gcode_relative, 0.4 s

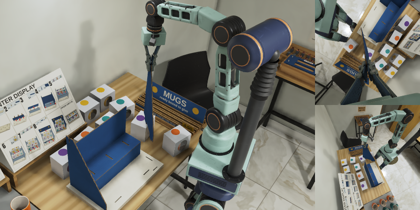R 414 -139 416, -1 4 -100, 81 58 2, 3. Base. Camera -108 1189 1388, 26 -72 -64, -91 -40 9

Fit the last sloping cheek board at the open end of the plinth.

G91 G1 X33.2 Y69.6 Z-31.7 A-1.6 B-1.0 C28.1 S0.0
